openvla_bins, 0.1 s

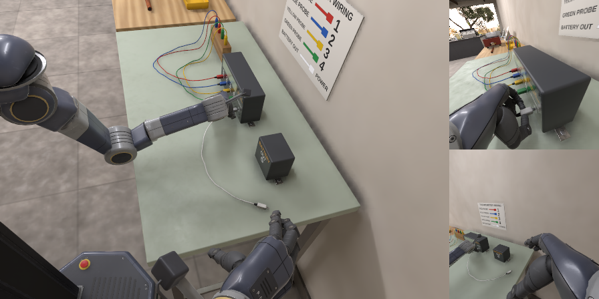R 35 138 471, -15 -9 98, 89 -45 9, 96, tips 15 -12 123, 21 106 124, 4 106 125, -13 107 122, -28 104 102. L 28 -140 1098, 37 39 84, 29 82 -50, 2, tips 17 -34 106, 18 -57 108, 7 -45 63, -10 -43 56, -22 -42 51. Base. Camera 800, 7 -63 -78

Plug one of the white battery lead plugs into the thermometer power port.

128 128 128 128 128 128 255 128 128 128 128 128 128 128 128 128 128 128 128 128 128 128 129 128 128 128 128 128 0 128 128 128 128 128 128 128 128 128 128 128 128 128 128 128 128 128 128
